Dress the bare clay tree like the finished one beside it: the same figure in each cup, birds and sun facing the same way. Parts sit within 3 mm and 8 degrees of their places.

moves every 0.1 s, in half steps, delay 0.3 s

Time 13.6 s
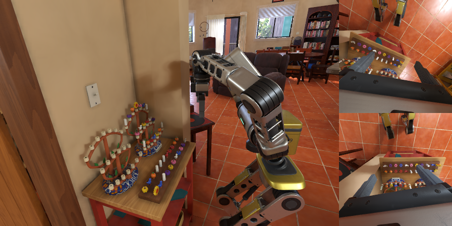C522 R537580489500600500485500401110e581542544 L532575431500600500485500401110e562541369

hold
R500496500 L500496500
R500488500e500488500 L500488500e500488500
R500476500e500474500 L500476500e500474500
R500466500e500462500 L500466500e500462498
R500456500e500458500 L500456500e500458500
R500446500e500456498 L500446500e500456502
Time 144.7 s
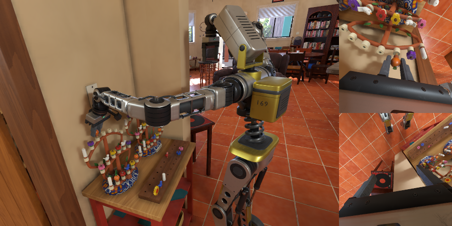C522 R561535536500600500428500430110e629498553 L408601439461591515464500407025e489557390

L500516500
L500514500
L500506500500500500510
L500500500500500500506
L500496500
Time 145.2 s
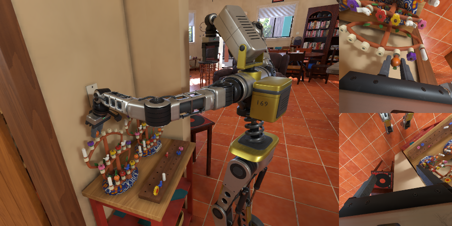C522 R561535536500600500428500430110e629498553 L408603439461591515464500407025e489557390

L500476500
L504456502
L527456513500502500500
L555472528500504498500
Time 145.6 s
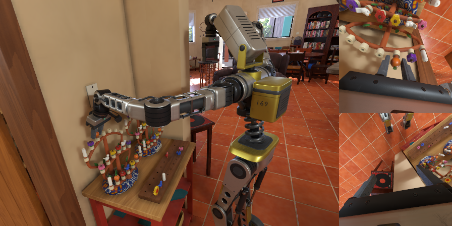C522 R561535536500600500428500430110e629498553 L408603439461591515464500407031e489557390

L576498538498506498500
L586518545498506498500
L589532548498508496500
L589538548500510496500
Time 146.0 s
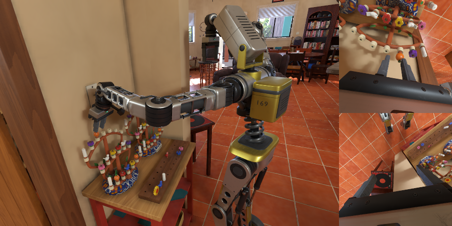C522 R561535536500600500428500430110e629498553 L416595443461591516462500407031e491556387

L589540548498512496500
L587540550498512496500
L585542549499514494500
L585544549499516494500
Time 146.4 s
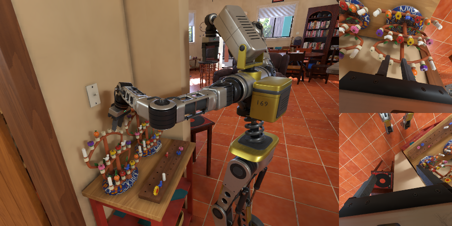C522 R561535536500600500428500430110e629498553 L435602453464592517457500410031e494557384

L585544549496516496500
L585546549497518494500
Re500500498 L583548549497518494500e479506530
L581548549496518496500e476506536
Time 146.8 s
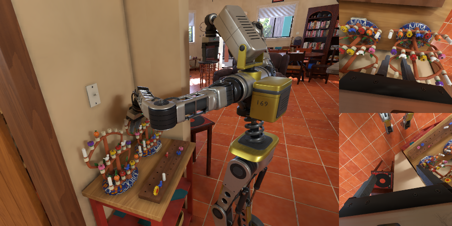C522 R561535536500600500428500430110e629498553 L454611464469593519447500415031e492558386

L581546549498516496500e473508543
L583552547497516494500e472516551
L579552549496514496500
L579552549496514496500
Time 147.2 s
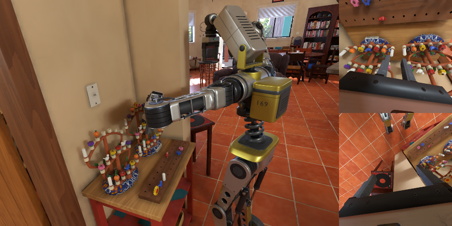C522 R561535536500600500428500430110e629497553 L472621475475595520437499423031e487560394

L577554549498512496500
L575556548498510498500
L573558548498510498500
L569560548498508498500e493542586
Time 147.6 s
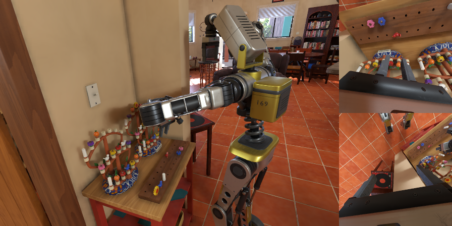C522 R561535536500600500428500430110e629497553 L489632485480596520429500430031e481566408

L558558540498506498500e498538572
L547552533500506500500e504536557
L530546519e506528537
L513538509e506520519
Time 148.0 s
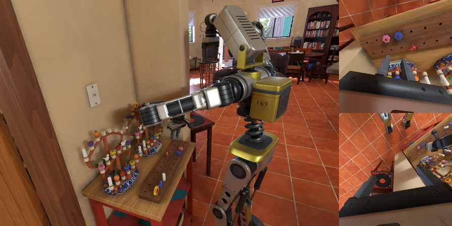C522 R561535536500600500428500430110e629498553 L504645496483596520424500434031e480575426

L502520504
L502506500
hold
hold
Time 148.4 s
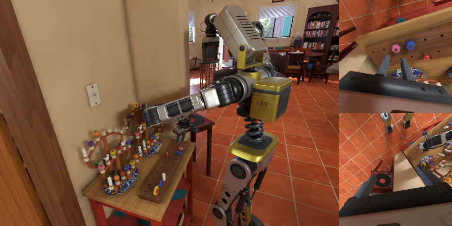C522 R561535536500600500428500430110e629497553 L510654499483596520423500436031e481580431

hold
hold
L498530500
L498556500498502498500
L500558500
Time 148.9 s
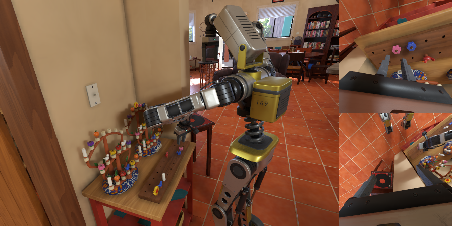C522 R561535536500600500428500430110e629497553 L510654499483596520423500436031e481580431

L500544500500500500500
L502530500
L502518500
L500508500
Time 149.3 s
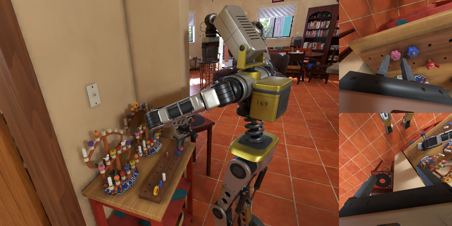C522 R561535536500600500428500430110e629497553 L510664499484597520423500437031e483585432

L500504500
hold
L500500500
L500500500500500500491
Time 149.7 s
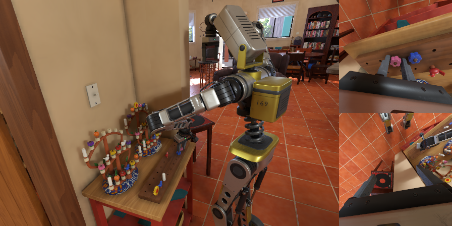C522 R561535536500600500428500430110e629497553 L510668499484597520423500436031e483586432

hold
hold
hold
L500496500
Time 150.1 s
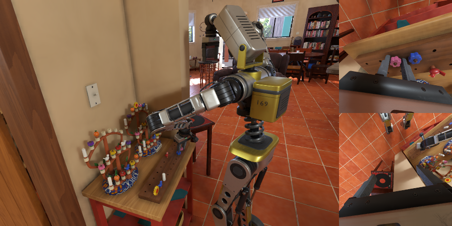C522 R561535536500600500428500430110e629497553 L510668499484597520423500436026e483586432

L500474500
L496450498
L479432492e482456476
L458424483e482446460
L439426473e486442442
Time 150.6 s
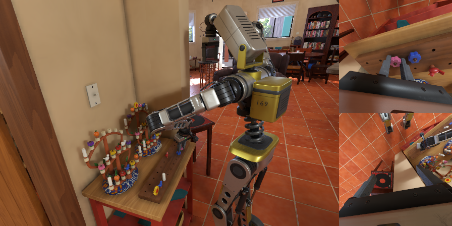C522 R561535536500600500428500430110e629497553 L510664499484597520423500436026e482584431

L427434468
L419438467
L419438467
L417440465
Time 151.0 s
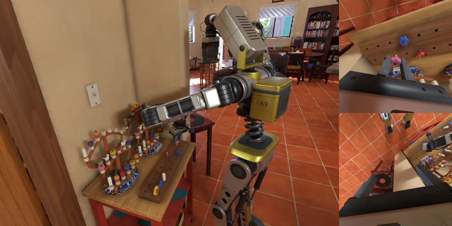C522 R561535536500600500428500430110e629498553 L500649495484597520423500436026e480572420

L417440465
L417440465
L417442465
L417442465
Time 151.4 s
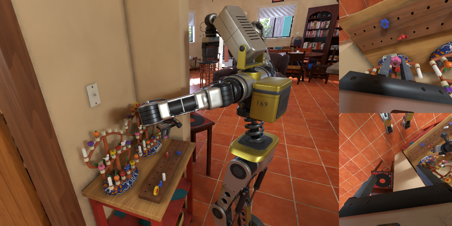C522 R561535536500600500428500430110e629498553 L480634487484597520423500436026e482564406

L417442467
L417442467
L415444465
L415444465e501484492
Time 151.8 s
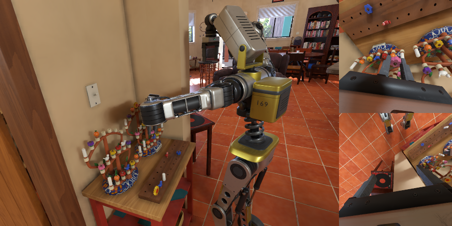C522 R561535536500600500428500430110e629498553 L464623480484597520423500436026e485560398

L415444465e500484500
L417444465500502502500e499488506
L417446465e495490513
L415448465e489488523
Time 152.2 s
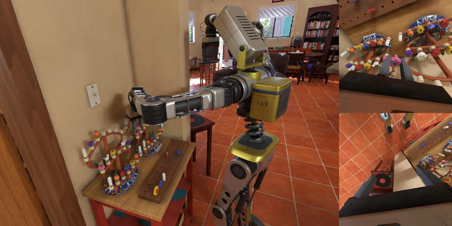C522 R561535536500600500428500430110e629497553 L446610472484597520423500436026e486557396

L419450467
L427460470
L440474475
L462498484
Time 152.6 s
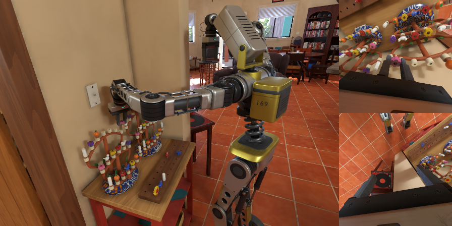C522 R561535536500600500428500430110e629498553 L428599465484597520422500437026e484554401

L481514492
L494514497
hold
hold
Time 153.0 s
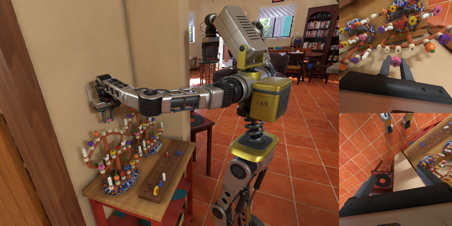C522 R561535536500600500428500430110e629498553 L417595460484597520422500437026e482554405

hold
L500514500
L500526498
L500526498
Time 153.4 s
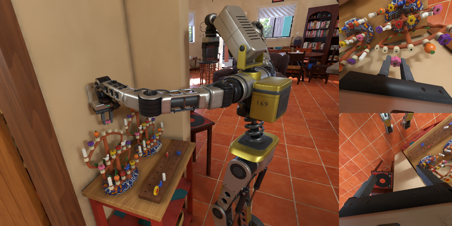C522 R561535536500600500428500430110e629498553 L417596460483597520422500437026e482554405

L500518500
L502510502
L500504500
hold
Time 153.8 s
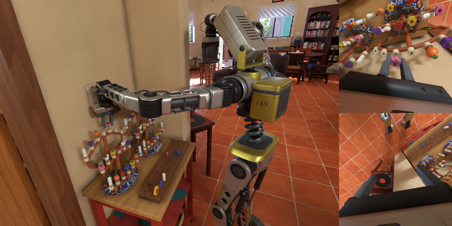C522 R561535536500600500428500430110e629498553 L417601460484597520422500437026e482555404

hold
L500508500
L500516500
L500514500
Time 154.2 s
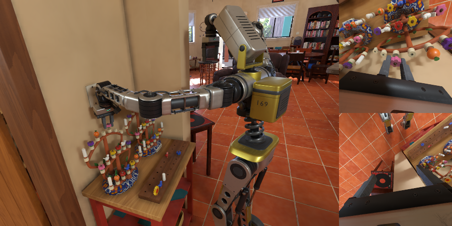C522 R561535536500600500428500430110e629498553 L417602460483597520422500437026e482556404

L500504500500500500510
L500500500500500500505
hold
hold
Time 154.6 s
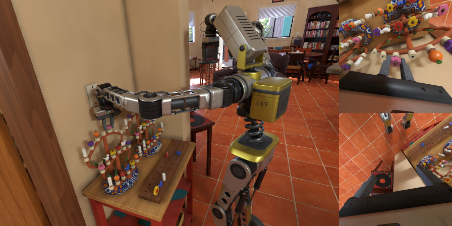C522 R561535536500600500428500430110e629498553 L417604460484597520422500437036e482556404

L500496500
L502474500
L508454497
L542468484502496500500
